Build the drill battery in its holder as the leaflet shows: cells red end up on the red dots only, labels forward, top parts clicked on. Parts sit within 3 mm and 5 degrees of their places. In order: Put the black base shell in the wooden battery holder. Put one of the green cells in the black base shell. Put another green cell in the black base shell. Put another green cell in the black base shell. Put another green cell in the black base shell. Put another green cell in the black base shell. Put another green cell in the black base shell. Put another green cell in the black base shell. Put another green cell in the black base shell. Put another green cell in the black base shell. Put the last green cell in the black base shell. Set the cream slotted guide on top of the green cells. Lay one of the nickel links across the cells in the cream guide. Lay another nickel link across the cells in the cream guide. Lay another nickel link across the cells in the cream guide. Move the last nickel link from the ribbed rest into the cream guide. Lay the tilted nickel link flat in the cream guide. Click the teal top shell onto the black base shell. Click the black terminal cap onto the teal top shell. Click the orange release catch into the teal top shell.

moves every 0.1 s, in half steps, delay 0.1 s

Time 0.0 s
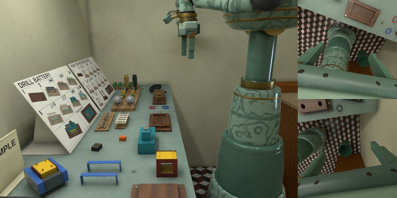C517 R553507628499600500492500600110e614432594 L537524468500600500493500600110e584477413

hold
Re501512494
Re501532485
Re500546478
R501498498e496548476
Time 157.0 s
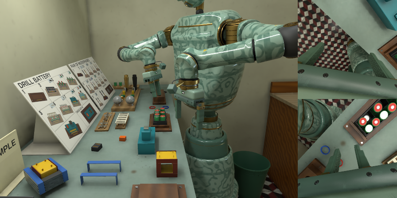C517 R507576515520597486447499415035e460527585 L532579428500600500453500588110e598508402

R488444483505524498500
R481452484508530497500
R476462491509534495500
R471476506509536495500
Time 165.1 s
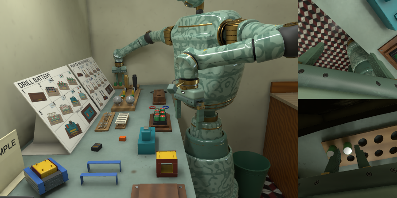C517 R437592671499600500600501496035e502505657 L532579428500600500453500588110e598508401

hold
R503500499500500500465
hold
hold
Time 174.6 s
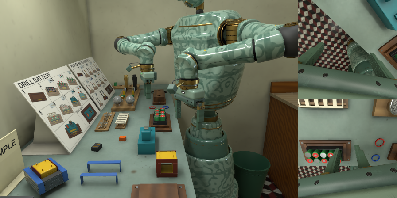C517 R493575506498600502481497598036e459513567 L532579428500600500453500588110e598508402

R442490594505524504500
R442490594505524504500
R443490597505522503500
R445490598504522502500
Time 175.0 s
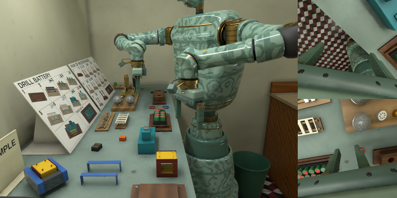C517 R480573526496600505498495600036e457509591 L532579428500600500453500588110e598508401

R448490597503522504500
R449490600505522504500
R450490600505524504500
R454490602505524504500
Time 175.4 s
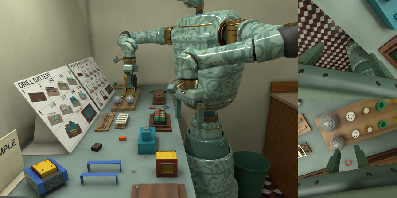C517 R469570548495600507515493599036e462506615 L532579428500600500453500588110e598508401

R458490604505522504500
R459490605505522504500
R461490606505524504500
R463492606502524505500
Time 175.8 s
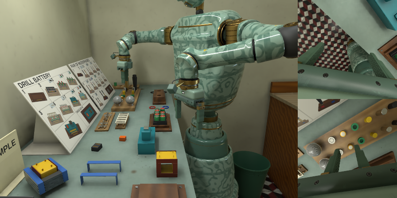C517 R459568570494599510532492594036e474504635 L532579428500600500453500588110e598508401

R466492605502522505500
R467490606505522504500
R469490607505522504500
R467490606504522506500
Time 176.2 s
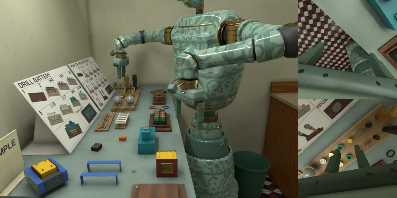C517 R451566593493599512548493587036e489504649 L532579428500600500453500588110e598508401

R465490603504522506500
R465490603502524505500
R466490604502524505500
R470490605504522506500
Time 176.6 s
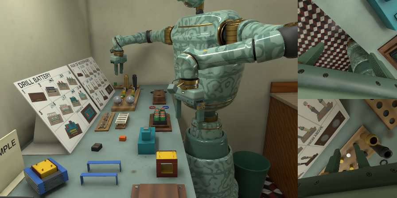C517 R444564616491598515563494577036e501504657 L532579428500600500453500588110e598508401

R473490609504522506500e534508516
R473490609501522507500
R470490605501522507500
R468492604504522506500
